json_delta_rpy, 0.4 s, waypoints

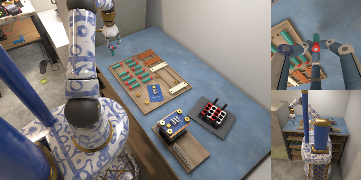R 421 425 946, 0 -1 -100, 86 51 -1, 14, tips 0 -15 146, 13 8 146, -13 7 146. Base. Camera 16 -317 1597, 38 48 -79, 79 -61 2

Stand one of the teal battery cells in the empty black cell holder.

{"arm": {"position": {"x": 1.3, "y": -5.0, "z": 44.3}, "rotation": {"roll": -0.2, "pitch": 0.1, "yaw": 0.5}, "grip": 0.00, "thumb": {"thumb_x": 0.0, "thumb_y": 4.1, "thumb_z": -2.0}, "index": {"index_x": -6.0, "index_y": -3.3, "index_z": -3.0}, "middle": {"middle_x": 6.4, "middle_y": -3.2, "middle_z": -3.1}}, "base": {"forward": 0.0, "left": -0.2, "turn_left": 0.0}}
